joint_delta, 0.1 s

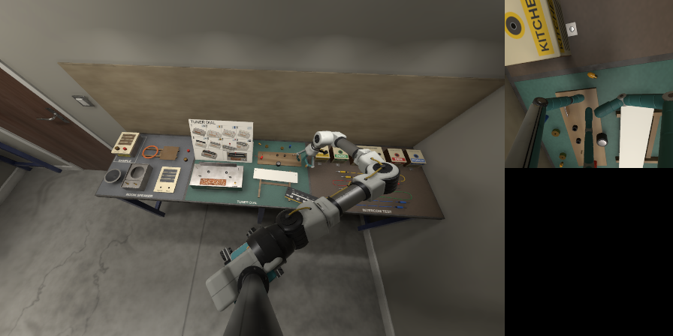R joints 53 105 -84 85 -70 54 51, 322 -668 58, 15 5 -99, -22 98 2, 22, tips 0 -17 199, 14 8 146, -15 9 200. Torso joints 436. Base. Head -35 62. Camera 31 -50 1080, 38 -26 -89, -57 -82 -1

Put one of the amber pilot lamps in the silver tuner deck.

R446504561548381498924499t500500500i500500501m500500500 B500500500 E501500
